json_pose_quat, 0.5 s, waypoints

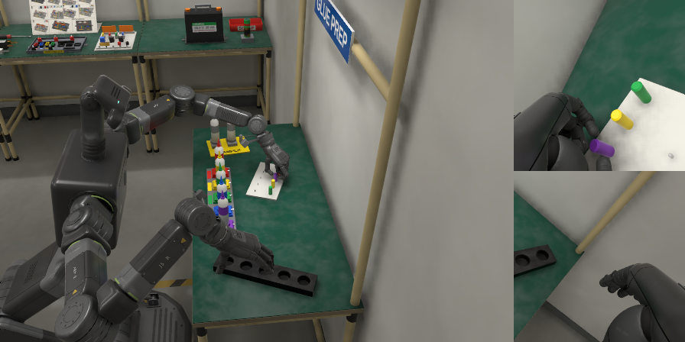R 450 -368 1022, 0 0 -100, 100 9 0, 96, tips 15 -12 123, 21 106 124, 4 106 125, -13 107 122, -28 104 102. L 629 299 774, 0 0 -100, -71 70 0, 15, tips 18 -26 107, 18 -68 108, 6 -43 74, -10 -40 66, -22 -39 60. Base. Camera 401 -1154 1898, 8 80 -60, 99 -10 0
{"right": {"position": [0.450, -0.368, 1.022], "rotation": [0.001, 0.674, 0.739, 0.000], "gripper": 0.096, "thumb": [0.015, -0.012, 0.123], "index": [0.021, 0.106, 0.124], "middle": [0.004, 0.106, 0.125], "ring": [-0.013, 0.107, 0.122], "little": [-0.028, 0.104, 0.102]}, "left": {"position": [0.629, 0.299, 0.774], "rotation": [0.000, 0.385, -0.923, 0.000], "gripper": 0.015, "thumb": [0.018, -0.026, 0.107], "index": [0.018, -0.068, 0.108], "middle": [0.006, -0.043, 0.074], "ring": [-0.010, -0.040, 0.066], "little": [-0.022, -0.039, 0.060]}, "base": [0.000, 0.000, 0.000]}

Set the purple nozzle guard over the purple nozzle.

{"left": {"position": [0.628, 0.299, 0.774], "gripper": 0.006, "thumb": [0.018, -0.031, 0.106], "index": [0.019, -0.059, 0.108], "little": [-0.021, -0.039, 0.060]}}
